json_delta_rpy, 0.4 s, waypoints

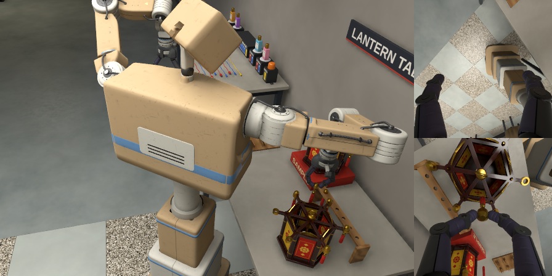R 251 -437 317, -1 3 -100, -25 97 4, 14, tips 0 -16 145, 0 14 146. L 355 277 544, 0 1 -100, 0 -100 -1, 126, tips 0 75 146, 0 -74 147. Base. Camera -744 -435 1231, 71 33 -62, 44 -90 2

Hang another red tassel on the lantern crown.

{"right": {"position": {"x": -2.9, "y": 5.8, "z": 2.8}, "rotation": {"roll": -0.4, "pitch": -0.1, "yaw": 0.5}, "grip": 0.00, "thumb": {"thumb_x": 0.0, "thumb_y": 13.3, "thumb_z": -5.1}, "index": {"index_x": 0.0, "index_y": -21.2, "index_z": -9.9}}, "left": {"position": {"x": -4.1, "y": 6.0, "z": -0.1}, "rotation": {"roll": -0.3, "pitch": -0.2, "yaw": 0.0}}, "base": {"forward": -49.1, "left": 67.2, "turn_left": 0.5}}
